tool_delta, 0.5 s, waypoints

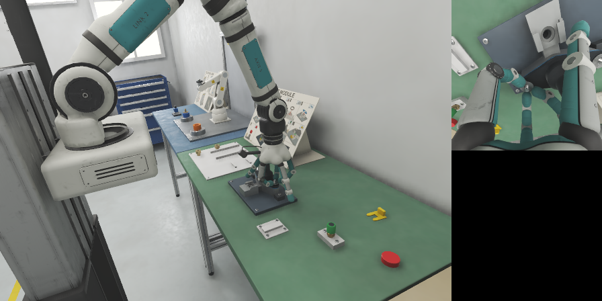R 113 463 757, 0 100 0, 82 0 57, 18, tips 0 -17 132, 100 -33 140, 10 14 132, -10 14 132, -101 -33 139. Base. Camera 515, -4 40 92, 99 11 0

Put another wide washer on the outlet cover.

R500500504500500500497t500501499i502499499m500499500r500499500l500500500 B500500500
